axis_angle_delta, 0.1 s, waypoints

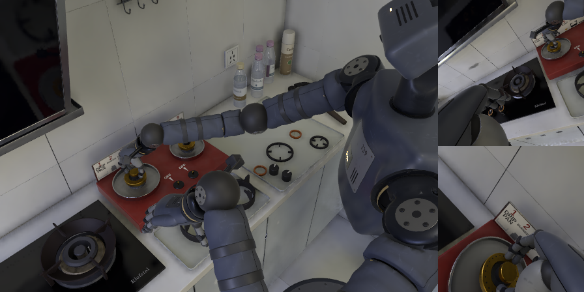R 740 -245 118, 0 0 -100, 89 -45 0, 40, tips 15 19 124, 23 74 125, 6 74 125, -10 40 66, -21 39 59. L 494 150 365, 0 0 -100, -91 41 0, 96, tips 15 12 123, 21 -106 124, 4 -106 125, -13 -107 122, -28 -104 102. Base. Camera 357 603 1026, 8 -73 -67, -100 -8 -3

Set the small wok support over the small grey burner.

right position: -1.0 0.0 2.6; rotation: -0.99 -0.01 -0.11 0.7; gripper: 4.0; thumb: 0.0 0.1 0.0; index: 0.1 0.0 0.0; middle: 0.0 0.0 0.0; ring: 0.0 0.0 -0.1; little: 0.0 0.0 0.0
left position: 0.0 0.0 0.0; rotation: 0.32 0.42 0.85 0.4
base: 0.0 0.0 0.0
